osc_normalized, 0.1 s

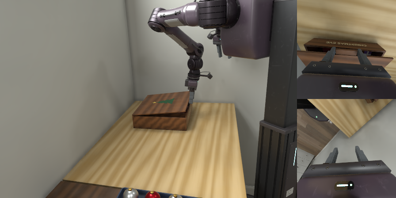R 390 -171 341, 2 -22 -98, 100 9 0, 56. L 411 60 121, 7 8 -99, -72 69 0, 70. Base. Camera -635 876 604, 84 -43 -33, -48 -88 -8

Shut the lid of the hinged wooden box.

[0.000, 0.000, 0.000, 0.000, 0.000, 0.000, -0.02, -0.003, -0.004, -0.040, -0.003, 0.003, 0.000, -0.16, 0.000, 0.000, 0.000]
